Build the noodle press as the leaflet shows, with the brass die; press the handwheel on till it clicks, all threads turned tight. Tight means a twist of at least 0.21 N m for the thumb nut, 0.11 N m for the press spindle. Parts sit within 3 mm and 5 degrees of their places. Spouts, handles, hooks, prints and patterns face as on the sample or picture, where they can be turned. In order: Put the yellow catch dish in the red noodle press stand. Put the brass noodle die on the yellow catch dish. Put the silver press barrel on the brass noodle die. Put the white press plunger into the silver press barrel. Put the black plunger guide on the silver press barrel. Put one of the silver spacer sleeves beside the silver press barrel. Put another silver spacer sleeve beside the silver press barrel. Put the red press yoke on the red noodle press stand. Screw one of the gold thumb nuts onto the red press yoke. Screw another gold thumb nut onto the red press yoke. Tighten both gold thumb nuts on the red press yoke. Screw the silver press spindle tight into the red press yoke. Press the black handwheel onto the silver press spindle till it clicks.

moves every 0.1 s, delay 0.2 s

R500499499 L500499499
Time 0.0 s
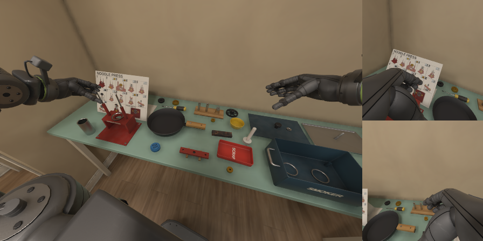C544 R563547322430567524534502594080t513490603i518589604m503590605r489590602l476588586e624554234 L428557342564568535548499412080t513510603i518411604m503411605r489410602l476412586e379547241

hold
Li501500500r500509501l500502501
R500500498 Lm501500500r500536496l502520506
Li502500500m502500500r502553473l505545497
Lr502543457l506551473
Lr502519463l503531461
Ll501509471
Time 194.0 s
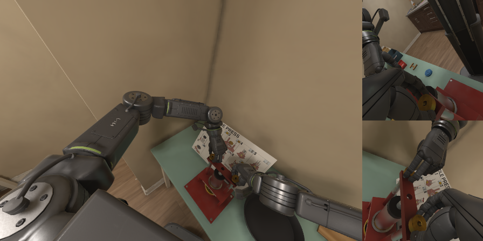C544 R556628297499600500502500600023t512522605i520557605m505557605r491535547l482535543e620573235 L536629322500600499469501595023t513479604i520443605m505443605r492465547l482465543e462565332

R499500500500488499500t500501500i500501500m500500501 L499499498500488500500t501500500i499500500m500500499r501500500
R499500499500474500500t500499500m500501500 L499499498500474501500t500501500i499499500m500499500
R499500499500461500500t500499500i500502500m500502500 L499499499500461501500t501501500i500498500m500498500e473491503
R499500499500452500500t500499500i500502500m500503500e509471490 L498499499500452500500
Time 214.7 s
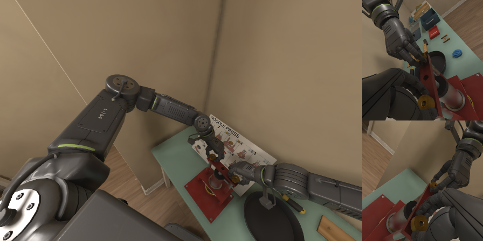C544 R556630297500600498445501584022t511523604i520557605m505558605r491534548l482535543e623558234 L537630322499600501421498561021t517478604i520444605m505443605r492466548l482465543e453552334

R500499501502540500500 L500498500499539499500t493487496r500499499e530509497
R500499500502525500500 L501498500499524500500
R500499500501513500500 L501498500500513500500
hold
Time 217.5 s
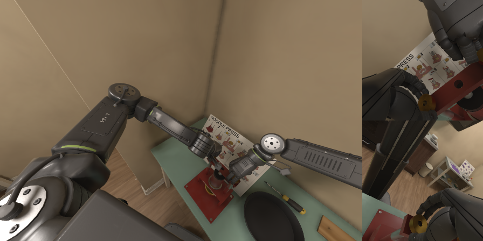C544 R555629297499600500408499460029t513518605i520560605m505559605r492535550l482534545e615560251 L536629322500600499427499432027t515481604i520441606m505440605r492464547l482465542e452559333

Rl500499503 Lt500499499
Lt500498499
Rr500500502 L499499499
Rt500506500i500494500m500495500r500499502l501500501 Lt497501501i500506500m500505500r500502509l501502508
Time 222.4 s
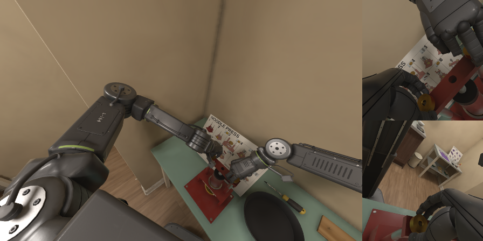C544 R556630297500600500403500476029t513518605i521560605m505560605r492535550l482534545e617559248 L536630322499600499416498445027t515481604i520441605m505440605r491464547l482465542e449559333

Rt500501500i499500500r500500503l500500502 L500499499500490500500
R499499499l500500502 Lt500499499i500501500m500499500
Lm500499500
Rr500500502l500500501
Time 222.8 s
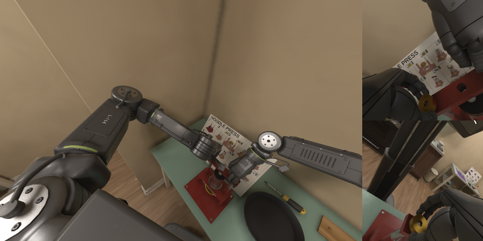C544 R556629297499600500411499454029t513518605i520560605m505560605r492534553l482534547e614560254 L536629322500600500432499427027t515481605i521442605m505442605r491464547l482465542e453561333

Rt499502500i500498500r500499502l501499503 Lt498501500i499502500m500501500r500501504l500501503
Rt499506500i500495500m500496501 Li499506500m500505500r500502509l500502508
R499499499500501500500t500506500i500494500 L499499499500501500500i499502500
R499499499500503500500t500501499i500499499m500495500 L499500498500502500500m500505500
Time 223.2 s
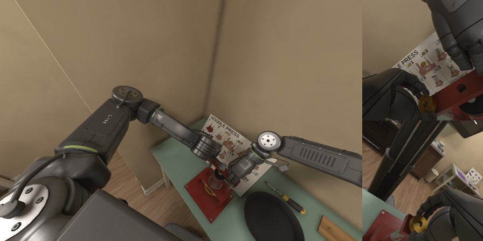C544 R555629297499600500412499453027t513519605i520559606m505560605r492534555l482533549e614560254 L537629322499600499432499427027t514482604i520442606m505441605r491465549l482466544e454561333

R499500499500505500500t500505499i500497499m500498499 L498500498500504500500t500495500i500504499m500502499r500500501l501500501
R499500499500512500500t501512497i499494498m500496498r500500499l500500499e504496494 L498500498500512500500t500489498i499507498m500504497r500500498l501500498
R500500499500521500500t501518495i499491498m500494497r500500497l500500498 L498500498500522500500t501484496i499510497m500507496
R500499499500535500500t502519495i499490498m499493497 L499499499500535500500i499510497m500508497r500500497l501500498e485485500
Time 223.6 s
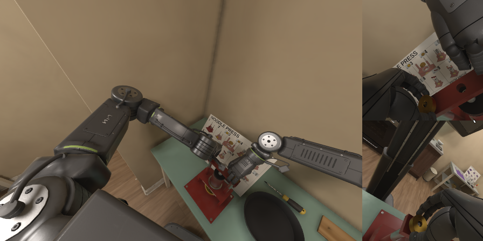C544 R555629297499600500410499457025t512520605i520558605m505557606r492533555l482533550e614560253 L537629322499600499430499429025t513481604i520443606m505444606r491466555l482467550e453561333

R499499498500546500500t502513497i499492498m499494498l501500498 L499500498500546500500l501500498e487475501
R499499499500551500500t503513497r500500498l501500498 L498499498500551499500r500500498
R499499499500551500500r500500498 L498499497499552499500r500500498l500500498
R499499499500548500500t503515496i498491498r500500498l500500498 L498499498499548499500t501487497r500500498l500500498
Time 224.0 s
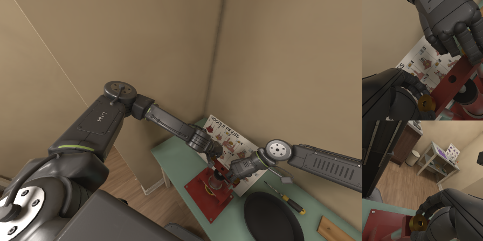C544 R556630297500600500400500494023t512522605i521557605m505557605r492533553l483533548e618558247 L537630322498600500408498461022t513479604i521444605m505444605r491466552l483467547e449557333

R499499498500542501500t502517495i498490497m500493497r500500498l500500498e506488484 L499499501500541498500e525460496
R499499498501536501500t502518494i498489497r500500498e505497486 L500498502500534498500t504488498m500511497r500499498l500499498e517478497
R498499498500532501500t501518495r500501498l500500498 L501498501501531498500e490530503
R498499498500534501500t502517495m500492497l500501498 L500499500500534499500
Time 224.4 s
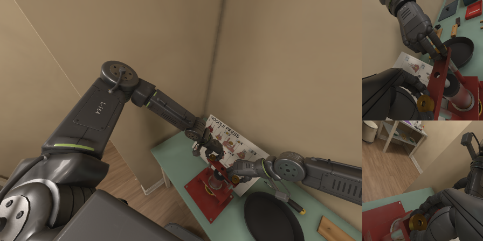C544 R556630297500600500411500545023t513522605i520558605m505557605r492533550l482533545e621553240 L536630321498600499401498513022t511479604i521445605m505443605r492467550l482467545e453543332

R497500499499542500500 L498499500499542499500t501485496i498508498m500506498r500499498l500499499
R498499499500551500500 L497499500499551499500
R499499500501557500500t505517495r499501499l500501499 L498499499499557499500e522537498
R500498500502557500500 L499499499498556499500t498487496i498510497r500499499
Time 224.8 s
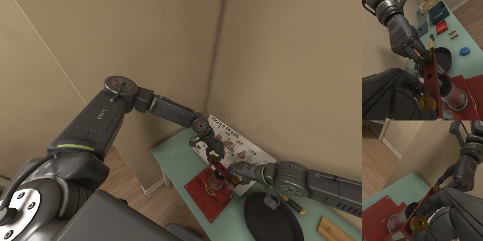C544 R556630297500600498435501576022t510522604i520557605m505558605r492534548l482534543e623556235 L537630322498600501414498551022t516479604i521445606m505445605r492465548l482466543e451553333

R500498500502549500500 L499499499498548499500e536514497
R499498500502537500500 L499499499499536499500e530503497
R499498500501523500500t506518495r500501499 L499499499500522500500
L499499499500511500500t497487496
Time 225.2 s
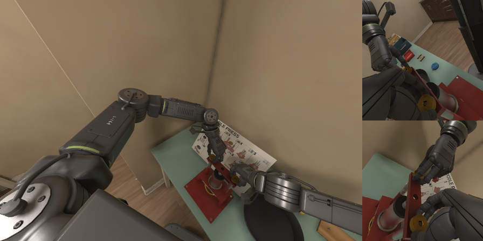C544 R555630297499600500488500599023t511522604i520557605m505557605r491535547l482535543e621567235 L536630322499600499456500590022t515479604i521444606m504444605r492464547l482465543e459563333

hold
hold
hold
R499499500500495499500t504516496i499491498m500494498 L499499499501495500500t498488497i498508498m501505498
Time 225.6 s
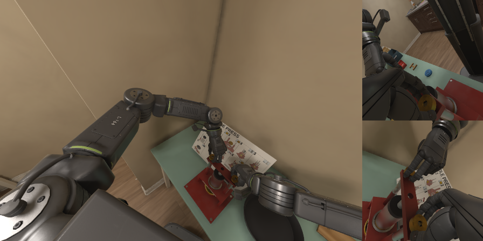C544 R555630297499600501503500600023t512522605i520557605m505557605r491536547l482535542e620570237 L536630322500600499469501595022t514479604i521445606m504445605r492464547l482465543e463563332

R499499500500488499500t501507498i499496499m500498499 L499499499501488500500t499495499i499503499m500502499
R499499500500474499500t500499500i500501500m500501500 L499499499501474500500t500501500i500499500m499500500
R499499499500461499500i500501500e508477489 L499499500500460501500m499499500e473489502
R499500499500452499500t500499500i500502500m500502500 L499499500500451500500t500501500i500498500m500498500
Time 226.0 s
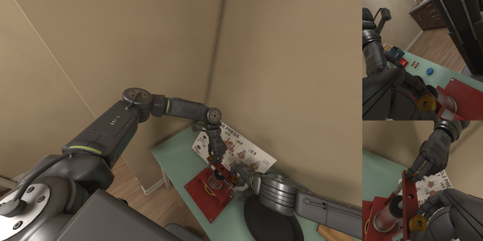C544 R555630297499600500495500600024t513521605i520558605m505557605r491536547l482535542e620570236 L536630322500600500462500593024t514480604i520444606m505444605r492464547l482465543e462563332

R500499499500448500500t499499500i500502500m500502500 L499499500500448500500t501501500
R499499499500448501500e501476504 L499499499500448499500e483465500
R500498501501451501500e495462519 L499499499500450499500t501500500e495458499
R500497502502456501500t500499500e495474521 L499498498500455499500t500498500e510450496
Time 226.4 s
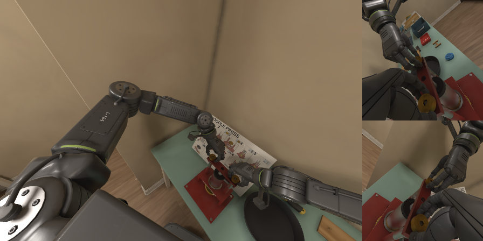C544 R555630297501600499445501584028t513519605i520560606m505560605r491536547l482535542e623561234 L537630322498600500421498561028t514482604i521441606m504442605r492464547l482465543e453557333

R501497503502462501500 L499498497499462499500e512463496
R500498501501466501500r500500501l500500501 L499498495498467499500i500502500e498491499
R498498499501466501500m500499500r500498503l500499503 L499498496499466499500e483524502
R497499499500460501500i500499500 L499499498500459499500e477545503
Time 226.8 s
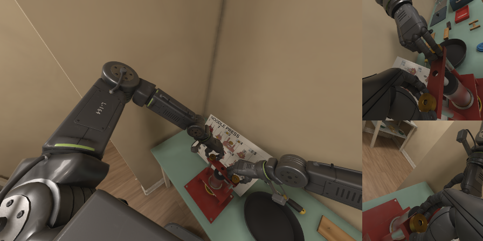C544 R556630298500600500413500548029t512518605i520561606m505560605r491536547l482535542e622553238 L536630323498600501401498516027t515481604i521441606m504442605r492464547l482465543e454543333

R497499499500453500500l500500502 L500498501501452499500
R498499499500448500500r500500501l500500501 L500498502502447498500i500499500
R498498499501448501500r500500501 L500497502502447498500m500503500e510534499
R499498499501455501500e483506530 L500498502501454498500m500503499e517518500
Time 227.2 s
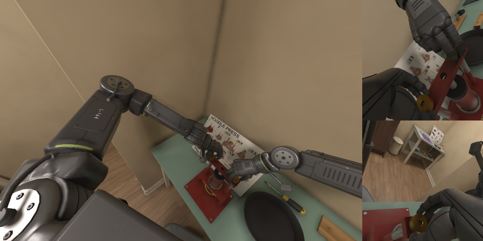C544 R556630298500600500400500505029t512518605i520560606m505560605r491534550l481534545e620557243 L536630321498600499404497472027t514480604i521442606m504440606r492464547l482465543e448553333

R499499499500466501500r500500501 L500498501501465499500m500503499
R499499499500479500500r500500501l501500501 L499499500501479500500
Rr500500501
Rr500500502l500500501
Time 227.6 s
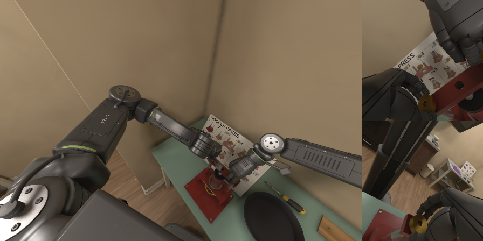C544 R556629297499600500409499458029t512518605i520560606m505560605r491534551l481534546e615560252 L537629322500600499428499431026t514481604i521441606m504442605r492464547l482465543e452561333

Rl500500501
Rr500500502l500500501 L500499498500499500500
Rr500500502l500500501 Lt500498500
Rl500500501
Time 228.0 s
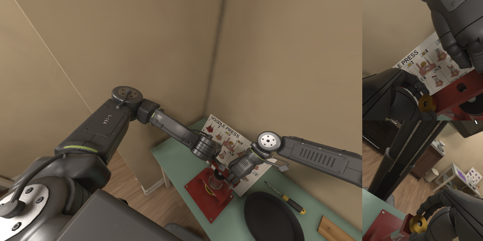C544 R556629297499600500412499453029t512518605i520560606m505559605r492534553l482534547e614560254 L536629322499600500432499427026t514481604i521441606m504442605r492464547l482465543e454561333

Rt500502500i500498500r500500502l501499502 Lt498500500i499503500m501501500r500501504l500501503
Rt500506500i500494500m500496501l501499502 L499500499500501500500t498501500i499507499m501500500r500502509l501502507
R499500498500501500500t500506500i500494500 Li499507499
R499500498500503500500t500501500i500499500m500495500 L499500499500503500500t500496499i499504499m500502499r500501504
R499500498500505500500t501507498i499496498m500498498 L499500499500504500500t501489498i499506498m500505498r500500499l500499499
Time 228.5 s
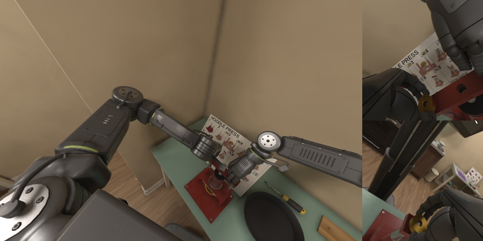C544 R556629297499600500412499453026t512520605i520558606m505559605r492534555l482533549e614560254 L537629322500600499432499426026t513481604i520443606m505442605r492466551l482467546e454562333

R500500499500512500500t502514497i499493498m500496498r500500498l500500498 L499500499500512500500t501483496i499509497m500508497r500500497l500500498
R500500499500521500500t503520494i499491497m500493497e508497487 L499499499500521500500t500488498i499508498m500506499
R500499499500534500500r500500497l501500498 L499499499500534500500t500490498i499507498m500505499r500500498l501500498e483483501
R499499499500546500500i498490497m500492497l501501498 L498500498500546500500t500489498r500500498
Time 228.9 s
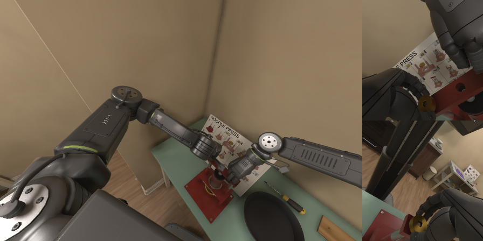C544 R555630297499600500409499458024t511521605i520557605m505557605r492534555l482533549e614560253 L537630322499600499428499430023t513480604i520444605m505443605r492466554l482467548e453561333

R499499498500551500500t503517495r500500498e515489470 L498500498500552500500t500487497i499508498m500506498r500500498l501500498e493464500
R499499498500552501500r500500498l500500498 L498500498499552499500t500486497r500500498l500500498
R499499498500548501500 L498500498499548499500t501486496i498510497m500508497r500500498
R499499499500542501500r500500498l500500498 L499499501500540498500r500500498l500500498e524461496
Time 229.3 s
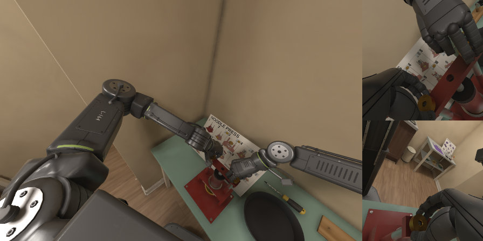C544 R556630297500600500400500501023t512522604i520557605m505557605r492534552l483534547e619557245 L536630322498600500405498468023t513479604i520444605m505442605r492466551l483467546e449554333

R499499498500536501500e505495487 L501498502501534498500t504487497m500510497r500499498l500499498e516478497
R499499498500532501500r500500498l500501498 L501498502500530498500e491528503
R498499498500532501500 L500499501500533499500
R498500499500540500500 L498499501499541499500t500484496i499509498m499506498r499499499l500499499
